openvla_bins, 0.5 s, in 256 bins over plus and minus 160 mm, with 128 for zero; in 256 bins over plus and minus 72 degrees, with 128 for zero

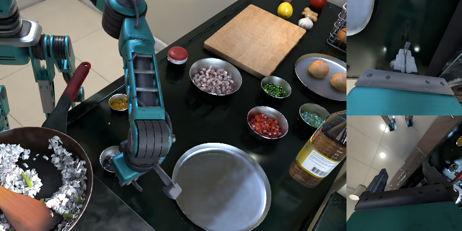R -472 -239 616, -11 64 76, 99 1 14, 94. L -97 134 708, -28 46 85, -79 39 -47, 7. Camera 687, 11 -63 -76

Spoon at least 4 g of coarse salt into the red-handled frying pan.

128 128 128 128 128 128 255 129 126 126 127 128 127 10
